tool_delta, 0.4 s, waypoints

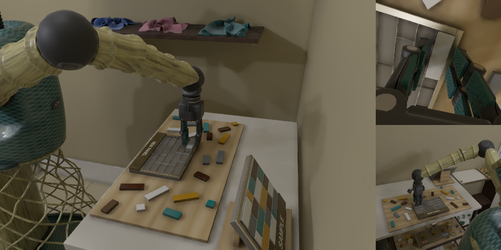R 4 562 982, -1 100 0, 96 1 -29, 36. Base. Camera 617, -1 46 89, 100 2 0

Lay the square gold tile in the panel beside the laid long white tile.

R506503484500500499500 B500500500
